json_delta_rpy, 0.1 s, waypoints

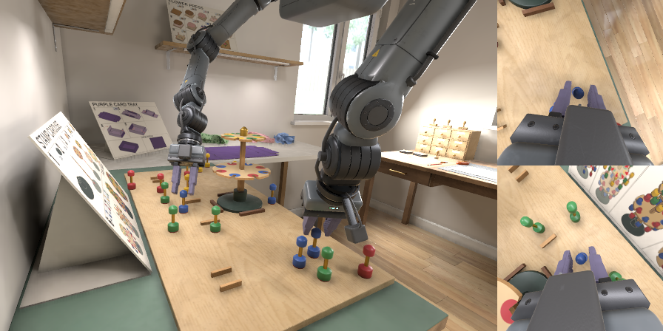R 435 -4 79, 27 46 -85, 86 -50 0, 33. L 244 304 79, -26 -46 -85, -86 51 -1, 34. Base. Camera 631 659 335, -50 -83 -25, -87 50 6

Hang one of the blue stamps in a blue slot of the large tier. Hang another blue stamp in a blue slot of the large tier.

{"right": {"position": {"x": -0.6, "y": 0.4, "z": 0.1}, "rotation": {"roll": -0.4, "pitch": 0.3, "yaw": 0.2}, "grip": 0.00}, "left": {"position": {"x": 0.0, "y": 0.2, "z": -0.1}, "rotation": {"roll": 0.3, "pitch": 0.2, "yaw": 0.3}, "grip": 0.00}, "base": {"forward": 0.1, "left": 0.0, "turn_left": 0.0}}
